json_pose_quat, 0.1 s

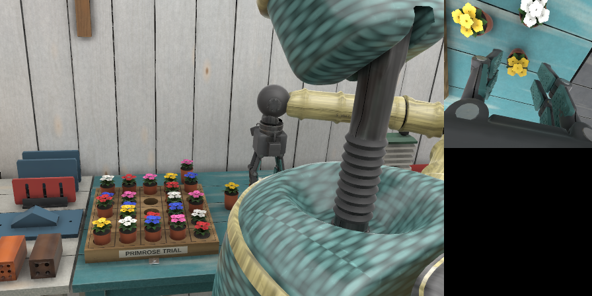R 584 -374 958, 1 0 -100, -43 -90 0, 56. Base. Camera -199 382 1475, 74 -56 -37, -59 -81 5
{"arm": {"position": [0.584, -0.374, 0.958], "rotation": [0.000, 0.976, -0.219, 0.003], "gripper": 0.056}, "base": [0.000, 0.000, 0.000]}

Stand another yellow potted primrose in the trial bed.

{"arm": {"position": [0.584, -0.374, 0.928], "rotation": [0.001, 0.976, -0.219, 0.003]}}
